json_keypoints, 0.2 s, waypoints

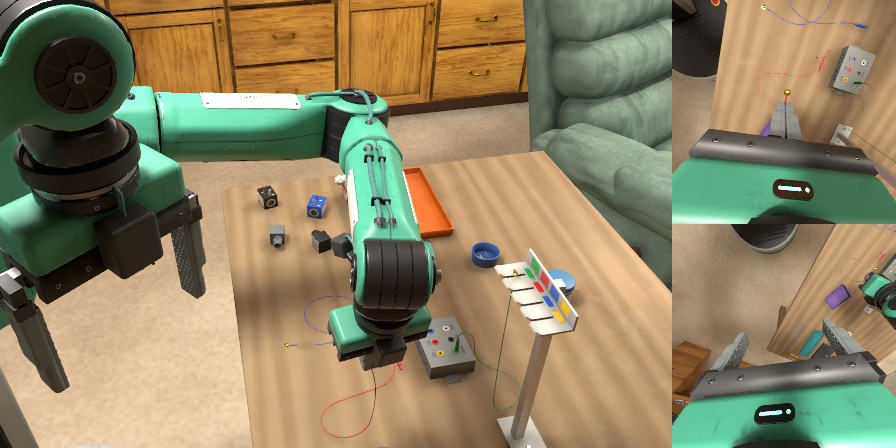R 497 64 452, 0 0 -100, 0 100 0, 110. L 499 362 150, -24 17 -96, 51 86 2, 1. Camera 832 -90 797, -52 60 -61, 76 65 -1
{"right": {"points": [497.5, 63.8, 572.1, 497.2, -1.4, 452.3, 497.3, 128.6, 452.0]}, "left": {"points": [527.7, 342.1, 264.5, 504.2, 370.9, 149.9, 493.8, 353.3, 149.4]}}

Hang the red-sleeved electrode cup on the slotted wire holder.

{"right": {"points": [497.3, 63.6, 571.7, 497.1, -1.5, 451.7, 497.1, 128.5, 451.7]}, "left": {"points": [539.2, 333.2, 273.1, 514.3, 369.9, 161.1, 501.7, 354.4, 160.7]}}
